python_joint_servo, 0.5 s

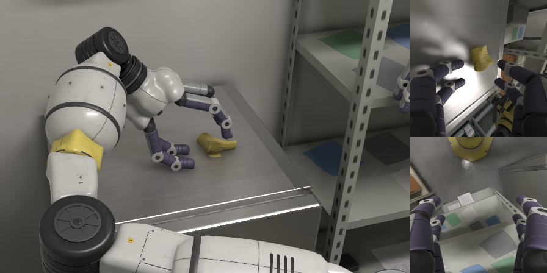R joints 133 14 -93 87 128 -98 -5, 571 -1 1031, 0 0 -100, 17 99 0, 202, tips 29 -117 235, 29 116 235, -29 116 235, -29 -116 235. L joints 125 76 -108 87 -43 91 -69, 642 572 902, 5 -66 -75, 7 -75 66, 89, tips 30 63 234, 29 -52 232, -29 -52 232, -29 62 235. Torso joints 345. Camera -634 766 1768, 82 -13 -55, -13 -99 3
right.servo_j([2.313, 0.238, -1.628, 1.520, 2.238, -1.708, -0.093])
right.gripper.move(0.202)
right.move_thumb(0.029, -0.117, 0.235)
right.move_index(0.029, 0.116, 0.235)
right.move_middle(-0.029, 0.116, 0.235)
right.move_ring(-0.029, -0.116, 0.235)
left.servo_j([2.187, 1.332, -1.880, 1.522, -0.757, 1.583, -1.203])
left.gripper.move(0.089)
left.move_thumb(0.030, 0.063, 0.234)
left.move_index(0.029, -0.052, 0.232)
left.move_middle(-0.029, -0.052, 0.232)
left.move_ring(-0.029, 0.062, 0.235)
torso.move(0.345)

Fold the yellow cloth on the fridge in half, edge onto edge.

right.servo_j([2.314, 0.240, -1.628, 1.521, 2.237, -1.709, -0.093])
left.servo_j([2.235, 1.303, -1.872, 1.445, -0.848, 1.701, -1.196])
left.gripper.move(0.126)
left.move_index(0.029, -0.088, 0.233)
left.move_middle(-0.029, -0.083, 0.233)
left.move_ring(-0.029, 0.063, 0.234)
